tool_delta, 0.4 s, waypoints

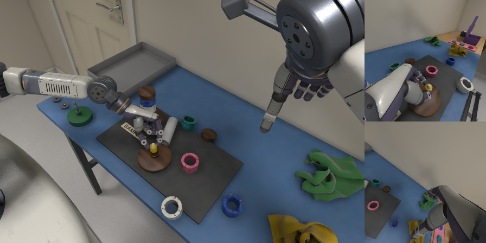R 185 269 285, 0 100 0, 63 0 78, 96, tips 15 -12 123, 21 106 124, 4 106 125, -13 107 122, -28 104 102. L -60 588 430, 25 74 -62, -93 2 -36, 7, tips 15 -31 124, 15 -61 125, 7 -45 63, -10 -42 56, -22 -42 51. Camera 675, 4 74 67, 100 -5 0

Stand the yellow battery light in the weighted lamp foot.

R499501501 L494500507500500500493t502481494i503518493m500500500r501501500l501500500
